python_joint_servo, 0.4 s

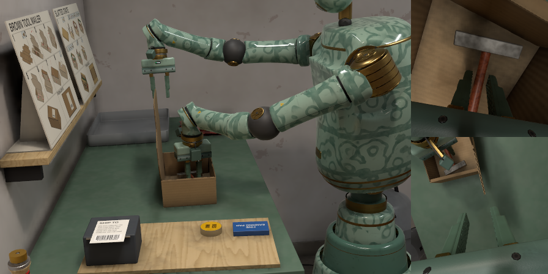R joints 94 26 -56 50 129 -137 -16, 629 -252 262, -2 21 -98, 100 1 -2, 34. L joints 69 -11 -67 47 84 -102 7, 539 -79 19, 2 -9 -100, -98 -22 0, 23. Torso joints 306. Base. Camera 570 1603 641, -4 -96 -28, -100 6 -5
right.servo_j([1.633, 0.453, -0.986, 0.878, 2.258, -2.391, -0.279])
right.gripper.move(0.034)
left.servo_j([1.209, -0.198, -1.165, 0.819, 1.461, -1.784, 0.115])
left.gripper.move(0.023)
torso.move(0.306)
base.move(0.000, 0.000, 0.000)

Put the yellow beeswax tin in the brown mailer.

left.servo_j([1.273, -0.158, -1.119, 0.966, 1.593, -1.981, 0.276])
